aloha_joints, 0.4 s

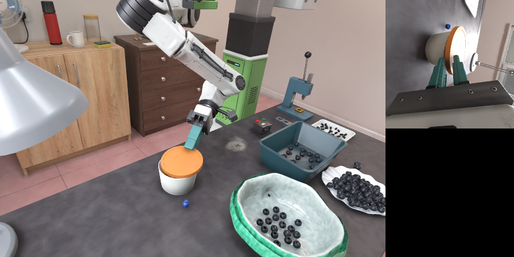R joints -33 98 -128 127 -144 100 51, 560 365 93, 75 37 -55, 46 30 84, 18. Torso joints 335. Camera 937 797 509, -56 -64 -52, -77 63 7
[-0.573, 1.714, -2.241, 2.210, -2.513, 1.751, 0.894, 0.19, 0.335]

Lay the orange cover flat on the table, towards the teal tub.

[-0.535, 1.790, -2.188, 2.240, -2.461, 1.721, 0.857, 0.16, 0.335]
